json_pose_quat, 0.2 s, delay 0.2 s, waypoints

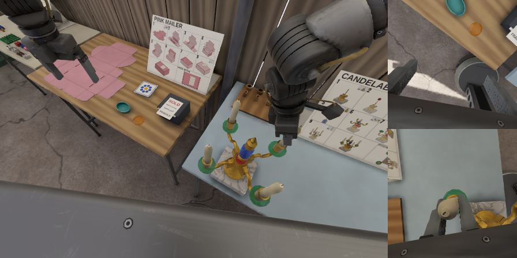R 383 -242 229, -12 -41 -90, -96 29 0, 20. L 474 421 315, 0 0 -100, 0 -100 0, 110. Base. Camera 120 8 634, 54 7 -84, 12 -99 0
{"right": {"position": [0.383, -0.242, 0.229], "rotation": [0.177, 0.579, -0.785, 0.133], "gripper": 0.020}, "left": {"position": [0.474, 0.421, 0.315], "rotation": [0.000, -1.000, 0.000, 0.000], "gripper": 0.110}, "base": [0.000, 0.000, 0.000]}

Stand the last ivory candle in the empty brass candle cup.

{"right": {"position": [0.383, -0.242, 0.228], "rotation": [0.176, 0.579, -0.785, 0.132], "gripper": 0.000}, "base": [0.000, 0.000, 0.001]}
